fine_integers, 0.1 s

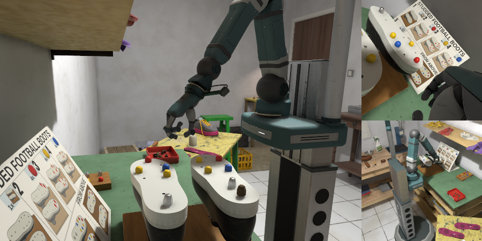R 457 154 208, 0 -1 -100, 94 34 0, 12, tips 18 28 106, 17 66 108, 7 43 74. Base. Camera 638 882 409, -24 -95 -19, -97 24 1
45690,15415,20770,18022,25642,-42,1199,1765,2751,10636,1740,6573,10762,667,4329,7382,0,0,0

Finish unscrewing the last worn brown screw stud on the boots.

45275,21729,21660,16450,26738,72,1186,1777,2711,10655,1729,6556,10763,667,4334,7399,1,0,-2
